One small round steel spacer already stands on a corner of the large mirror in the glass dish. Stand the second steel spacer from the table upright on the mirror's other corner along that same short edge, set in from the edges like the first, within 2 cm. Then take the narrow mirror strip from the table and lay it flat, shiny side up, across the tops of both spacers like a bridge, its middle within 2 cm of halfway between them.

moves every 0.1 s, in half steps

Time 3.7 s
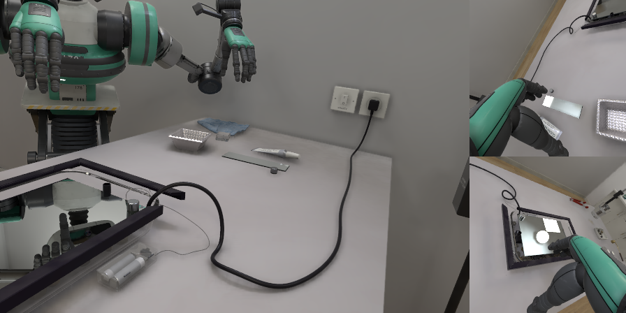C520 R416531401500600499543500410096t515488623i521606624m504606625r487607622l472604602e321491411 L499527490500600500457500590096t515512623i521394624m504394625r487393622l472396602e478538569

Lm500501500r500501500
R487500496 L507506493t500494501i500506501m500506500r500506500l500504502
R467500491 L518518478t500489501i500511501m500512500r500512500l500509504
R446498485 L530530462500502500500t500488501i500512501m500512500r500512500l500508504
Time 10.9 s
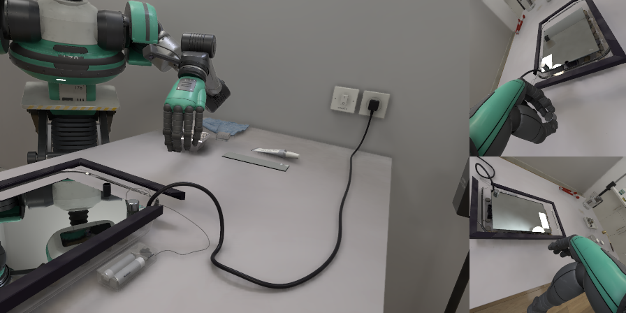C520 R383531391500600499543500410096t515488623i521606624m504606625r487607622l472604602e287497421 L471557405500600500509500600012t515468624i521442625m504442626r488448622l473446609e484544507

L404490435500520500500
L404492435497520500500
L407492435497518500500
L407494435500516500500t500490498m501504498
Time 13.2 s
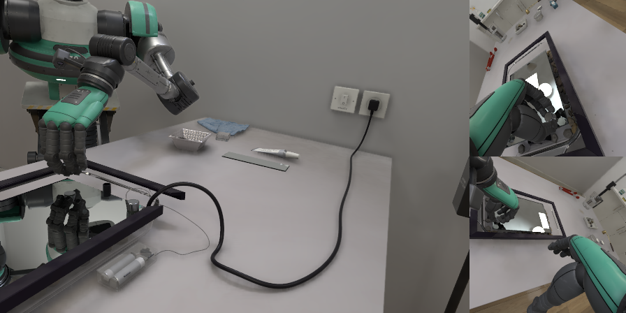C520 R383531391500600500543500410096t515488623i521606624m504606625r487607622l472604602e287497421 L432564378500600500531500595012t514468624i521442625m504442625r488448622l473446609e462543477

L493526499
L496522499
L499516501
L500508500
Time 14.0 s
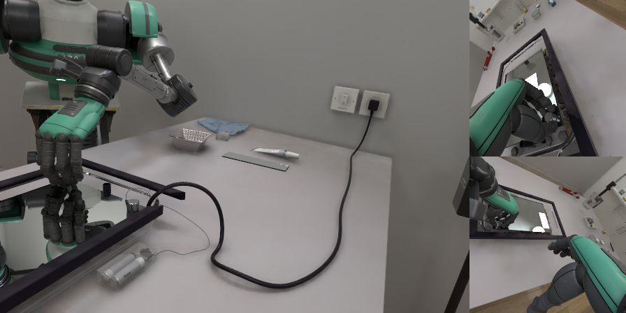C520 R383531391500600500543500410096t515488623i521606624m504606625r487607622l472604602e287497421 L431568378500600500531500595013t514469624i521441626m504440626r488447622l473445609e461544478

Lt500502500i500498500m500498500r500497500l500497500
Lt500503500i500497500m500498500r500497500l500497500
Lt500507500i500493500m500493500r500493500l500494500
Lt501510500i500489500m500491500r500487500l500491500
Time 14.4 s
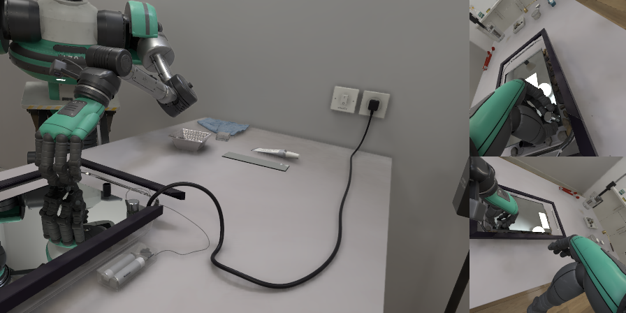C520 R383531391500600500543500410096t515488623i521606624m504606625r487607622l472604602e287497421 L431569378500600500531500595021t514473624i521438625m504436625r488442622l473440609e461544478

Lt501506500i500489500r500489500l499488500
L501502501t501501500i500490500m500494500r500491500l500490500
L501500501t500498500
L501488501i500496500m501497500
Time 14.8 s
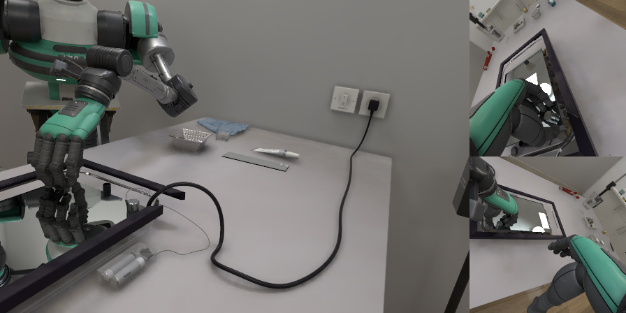C520 R383531391500600500543500410096t515488623i521606624m504606625r487607622l472604602e287497421 L431569378500600500531500595033t515476624i521427625m504429625r488431622l473429610e461544478

L500474500i500498500
L501458501i500502500m500501500
L506450508t500505500i500499500m500497500r500495500l500495500
L518450519t500510500i500494500m500492500r500489500l500490500e521480504
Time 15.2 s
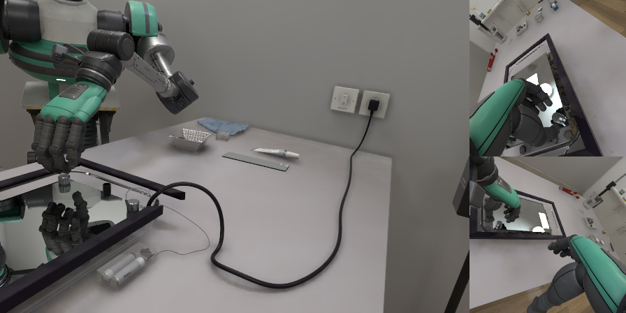C520 R383531391500600500543500410096t515488623i521606624m504606625r487607622l472604602e287497421 L432560379500600500531500595036t515478624i521426625m504427625r488428622l473426610e462542477

L528456529t500515500i500488500m500486500r500488500l500485500
L531470532t500517500i500484500m500484500r500486500l501487499
L528482529t500518500i500484500m500483500r500483500l501488497
L519492518t501516500i500483500m500482500r500480500l500488496
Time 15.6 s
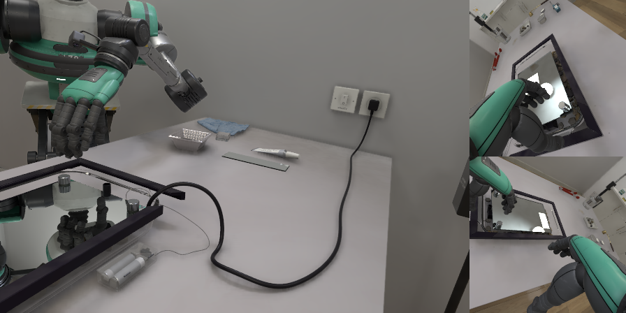C520 R383531391500600500543500410096t515488623i521606624m504606625r487607622l472604602e287497421 L438555385500600499531501595076t515498625i521407625m504408625r487408622l473409608e468540480

Lt500516499i500484499m500483500r500482500l499488495
Lt500511498i500490499l499491496
Li500496499r500495499l499494497
hold
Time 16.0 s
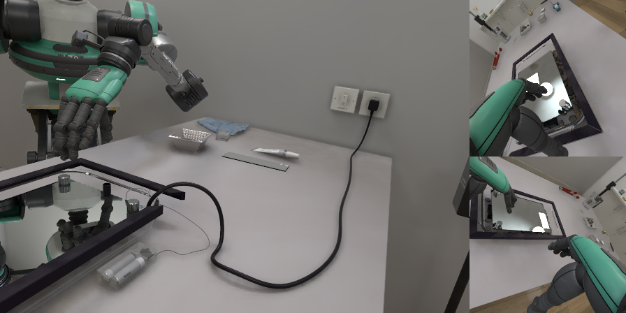C520 R383531391500600500543500410096t515488623i521606624m504606625r487607622l472604602e287497421 L438555385500600500531500595096t515511623i521395625m504394625r487394622l472398603e468540481

hold
Ll500499499
hold
hold
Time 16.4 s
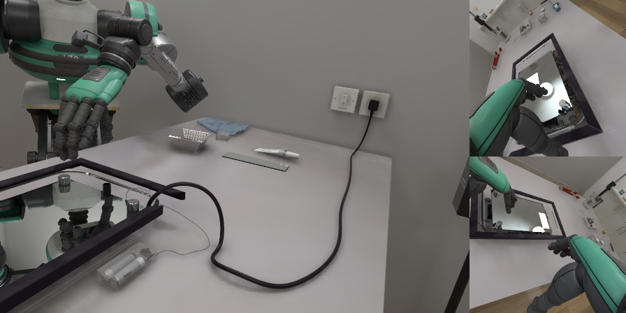C520 R383531391500600500543500410096t515488623i521606624m504606625r487607622l472604602e287497421 L438555385500600500531500595096t515512623i521397625m504394625r487393621l472399604e468540481

hold
Lm500501500
Li498497499m500512501r500506501l499498499
Li496497499m500543488r500535498l501515505
Li495498499m501558464r502562473l505547498
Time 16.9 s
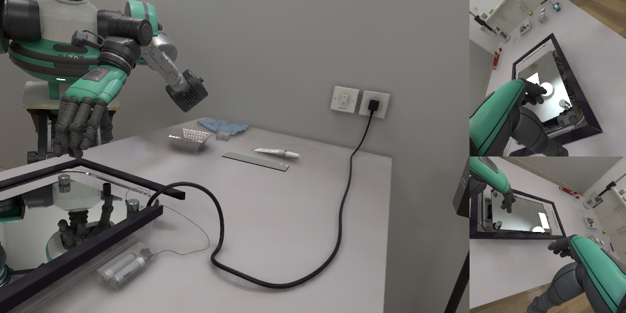C520 R383531391500600500543500410096t515488623i521606624m504606625r487607622l472604602e287497421 L438555385500600500531500595088t515512623i518395624m504423621r487416622l473408608e468540481

Lm502544454r502555452l507561473
Lm502520465r503530452l505543452
Li499500500l502515461
Lm500502493r500501492l500500482
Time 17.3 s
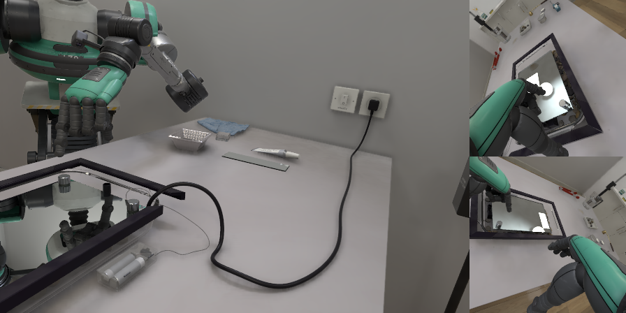C520 R383531391500600500543500410096t515488623i521606624m504606625r487607622l472604602e287497421 L438555385500600500531500595072t515512623i515395624m506456578r490460570l479462565e468540481

Lm500501495r500500498l500499493
Lr500500498
Lm500500499
Lr500500498
Lt500494502i500501501r500499498
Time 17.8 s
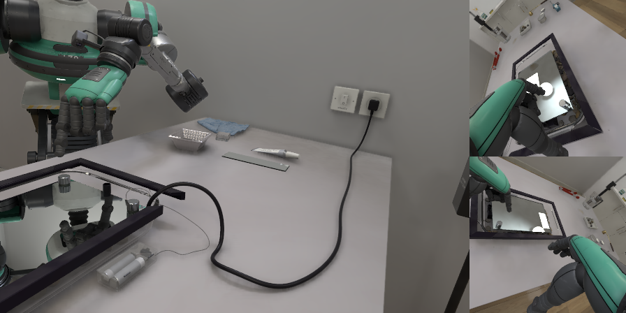C520 R383531391500600500543500410096t515488623i521606624m504606625r487607622l472604602e287497421 L438555385500600500531500595071t515512623i515395624m506456574r490460568l478461560e468540481

L512500514t500487502i500507502
L529502530500502500500t500485500i499511501
L550506549t500487496i500514498r500500499
L563508562t500490491i500512495
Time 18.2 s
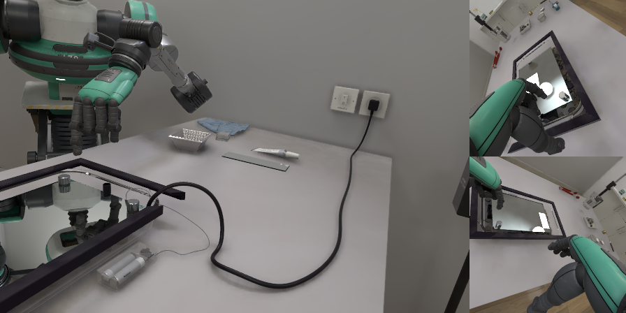C520 R383531391500600500543500410096t515488623i521606624m504606625r487607622l472604602e287497421 L443555390500600499531501595049t515496623i515407625m506456574r490460567l478461560e472542486

L572508573501502501500i500511487
L578508578t500498495i500505492
L579508579500502503500t500497494i500504493
L580508578t500495496i500502501m500500499l500500499
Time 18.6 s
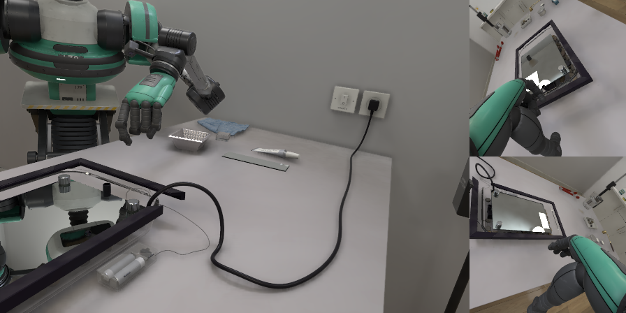C520 R383531391500600500543500410096t515488623i521606624m504606625r487607622l472604602e287497421 L459557406499600499532501595038t515490615i515417614m506456574r490460566l478461560e481545502

L582508579501502501500t500499497i500501499m500500499
L582508579501502501500t500500498i500500498m500501500
L579510579m500500501l501500500
L579510579501502501500
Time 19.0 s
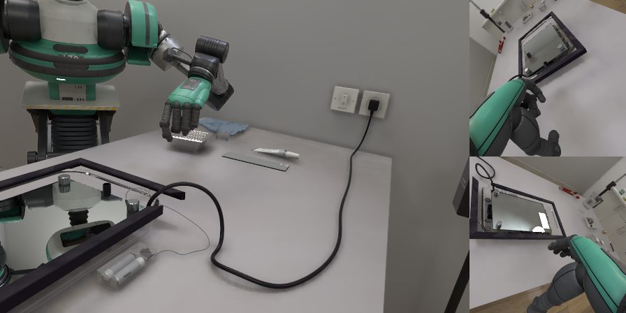C520 R383531391500600500543500410096t515488623i521606624m504606625r487607622l472604602e287497421 L475559422498600499533502594035t515488611i515419612m506457574r490460566l478461559e488544521

L579508579501502501500
L580508578500502503500
L580510578
L580512578500502500500
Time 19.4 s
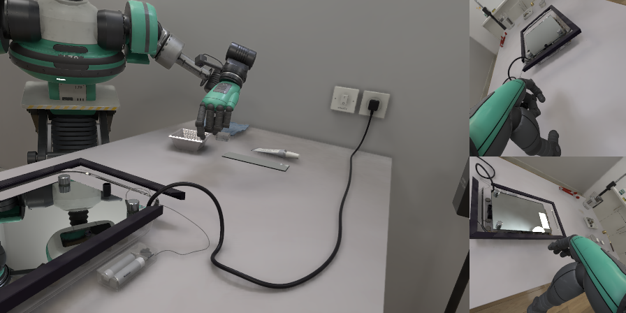C520 R383531391500600500543500410096t515488623i521606624m504606625r487607622l472604602e287497421 L491561438497600499535502594035t515488611i515419612m506456575r490460566l479461559e490539538

L579514579500502500500
L578516578501502501500
L576522577501502501500
L578528575
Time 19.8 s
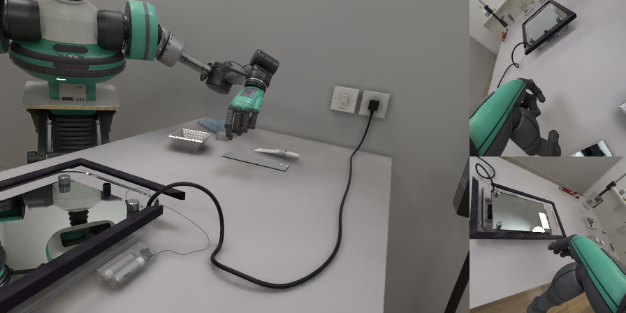C520 R383531391500600500543500410096t515488623i521606624m504606625r487607622l472604602e287497421 L507564454496600498536503593035t515488611i515419612m506456575r490460566l479461559e489535551

L570538568
L560544559
L544546544
L528542529
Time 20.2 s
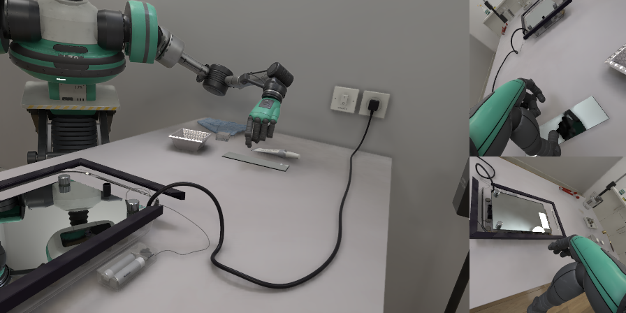C520 R383531391500600500543500410096t515488623i521606624m504606625r487607622l472604602e287497421 L520572466496600498536503593035t515488611i515419612m506456575r490460566l479461559e486538555

L513526515
L506510505
L501502501500500500500
hold
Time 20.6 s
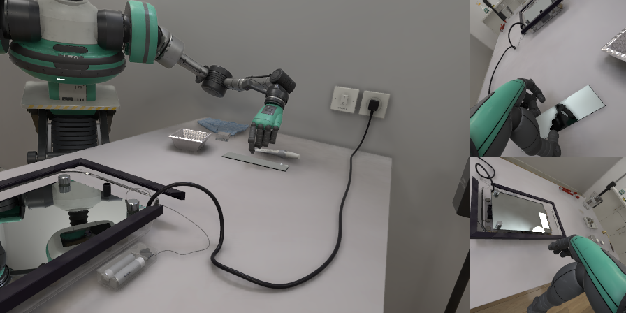C520 R383531391500600500543500410096t515488623i521606624m504606625r487607622l472604602e287497421 L522576468496600499536503593035t515488611i515419612m506456575r490460566l479461559e486539555

hold
L497508500
L496522499
L496532499500502500500
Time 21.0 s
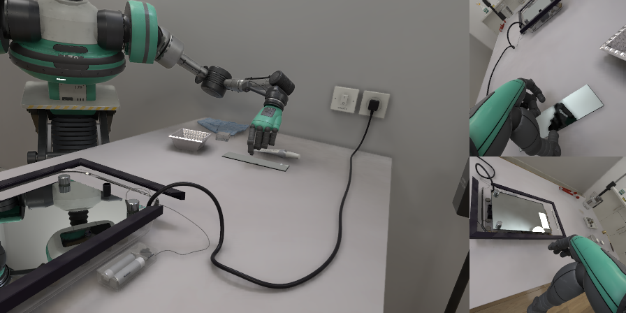C520 R383531391500600500543500410096t515488623i521606624m504606625r487607622l472604602e287497421 L521578468496600499536503593035t515488611i515419612m506456575r490460566l479461559e485540555

L499536499
L499532499
L499524501
L499514501
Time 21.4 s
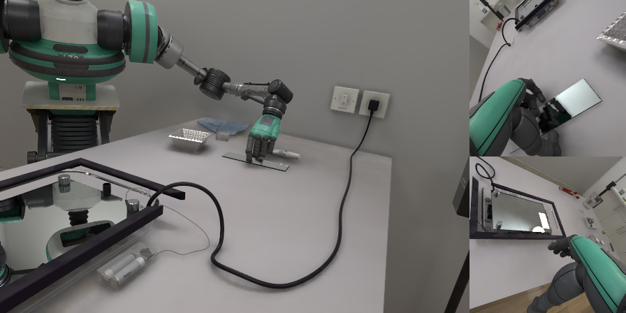C520 R383530391500600499543500410096t515488623i521606624m504606625r487607622l472604602e287497421 L521583468496600499537503593035t515488610i515419612m506456575r490460566l479461559e484542555

Lt500498498i500502497
Lt501495497i501505496
Lt501494497i501505496
Lt501495499i501504498
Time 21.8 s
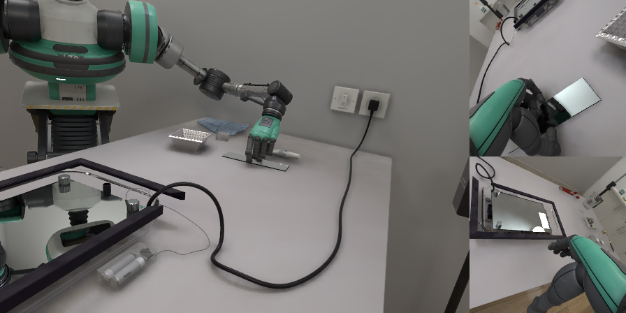C520 R383531391500600500543500410096t515488623i521606624m504606625r487607622l472604602e287497421 L521584468496600499537502593028t515483606i516423608m506456575r490460566l479461559e484542555

Lt501496500i500501500
Lt500498500i500503499m500500499
Lt501496500i501505499m500500497r500500497l500500498
L500498500
L500490500m500500497r500500497l500500497
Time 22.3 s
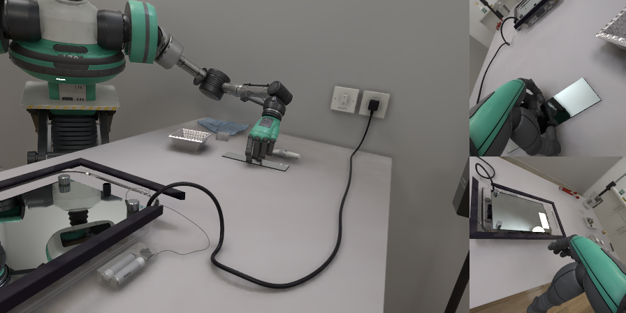C520 R383531391500600500543500410096t515488623i521606624m504606625r487607622l472604602e287497421 L521584468496600499537502593028t516482607i516423608m506456572r490460564l479461558e484542555

L500482500t501495499i501506498m500500497r500500497
L499476501t500494498i500506498m500500497r500500497l501499498
L499472501t500493498i500507498m500500497r500500497l501499498
L500470500
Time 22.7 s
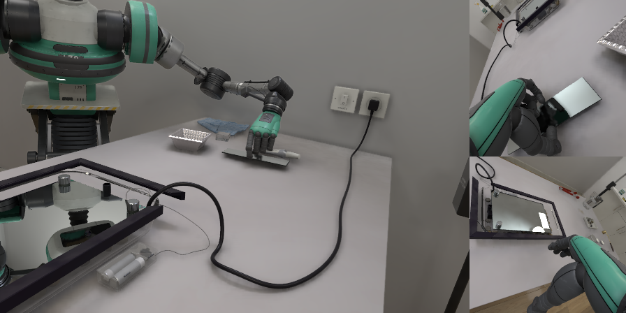C520 R383530391500600500543500410096t515488623i521606624m504606625r487607622l472604602e287497421 L521580468496600499537503593027t517482607i516423608m506456569r490460561l479460555e485541555

L500468500i501508498m500500497r500499497l500500498
L500470500
L500478500m500500497r500499497l500500498
hold
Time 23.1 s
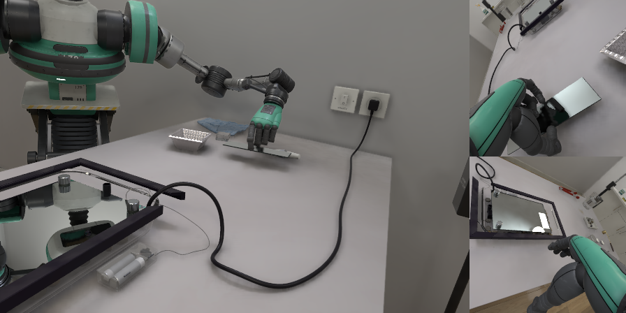C520 R383531391500600500543500410096t515488623i521606624m504606625r487607622l472604602e287497421 L521575468496600499537503593027t517482607i516423608m506456566r490459558l479460553e486539555

Lm500499497r500499498l500499498
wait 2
Lr499498499l500499500
L497496497
L491488489
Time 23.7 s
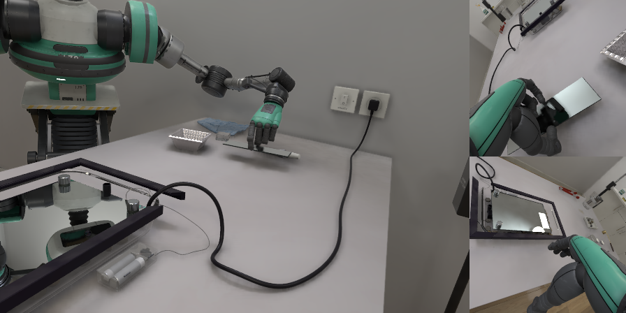C520 R383531391500600500543500410096t515488623i521606624m504606625r487607622l472604602e287497421 L521575468496600499537503593028t517482607i516423608m506455563r490457556l478458551e486539555

L482480478
L475472468
L467468459e516480485
L460464446e519478480
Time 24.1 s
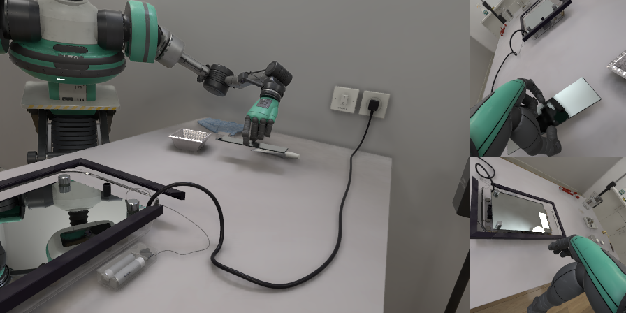C520 R383531391500600500543500410096t515488623i521606624m504606625r487607622l472604602e287497421 L516570462496600499537502593028t517482607i516423608m506455563r490457556l478458551e488537553

L453466436501502499500e519482468
L445468430
L442472424
L441480423500502500500
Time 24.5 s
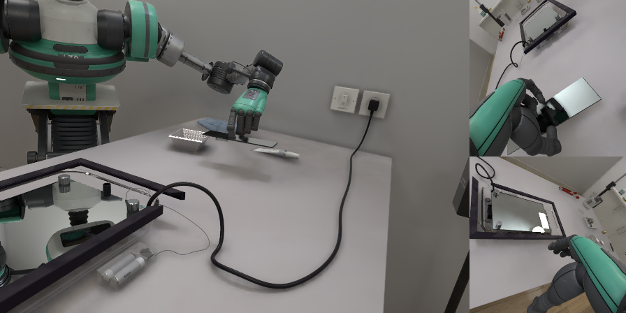C520 R383531391500600499543500410096t515488623i521606624m504606625r487607622l472604602e287497421 L506563448497600500538501592028t517482607i516423608m506455563r490457556l478458551e491535545

L441484420
L441488420501502499500t498493498
L441492420
L439494419
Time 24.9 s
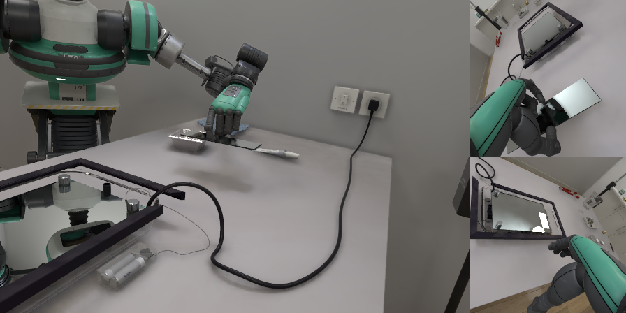C520 R383531391500600499543500410096t515488623i521606624m504606625r487607622l472604602e287497421 L494561431497600502539499592028t515482607i516423608m506455563r490457556l478458551e491539529

L438496420501502499500
L439494421
L441494420500502497500
L441496420
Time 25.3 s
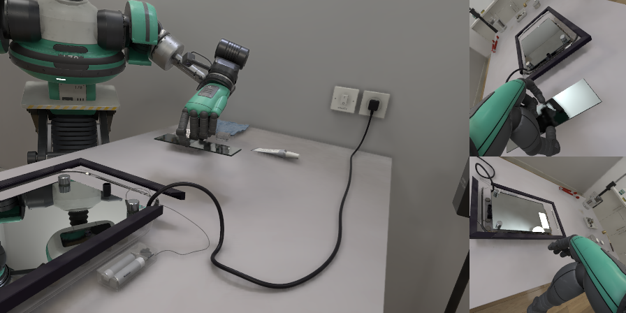C520 R383531391500600499543500410096t515488623i521606624m504606625r487607622l472604602e287497421 L481560415498600503540498591028t515482607i516423608m506455563r490457556l478458551e487541512

L438496420499502499500
L439496421500502500500
L441496420501502499500
L441496420
